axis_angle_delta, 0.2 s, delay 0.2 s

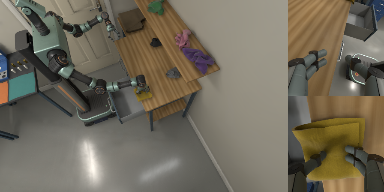R 578 -410 828, 4 8 -100, 100 0 4, 41, tips 0 -30 145, 12 28 146, -12 28 146. L 521 222 910, 10 -72 -68, -96 -24 12, 40, tips 0 29 145, 12 -28 146, -12 -28 146. Base. Camera 417 -1085 2148, 10 43 -90, 93 -35 -6

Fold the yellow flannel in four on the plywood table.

right position: -1.0 0.0 -0.4; rotation: 0.25 0.97 0.00 0.5; gripper: 4.4; thumb: 0.0 -0.3 0.0; index: 0.0 -0.1 0.0; middle: 0.0 -0.1 0.0
left position: 0.0 0.0 0.0; rotation: -0.12 0.98 0.13 0.1; gripper: 4.0; thumb: 0.0 0.0 0.0; index: 0.0 0.0 0.0; middle: 0.0 0.0 0.0
base: 0.0 0.0 0.0
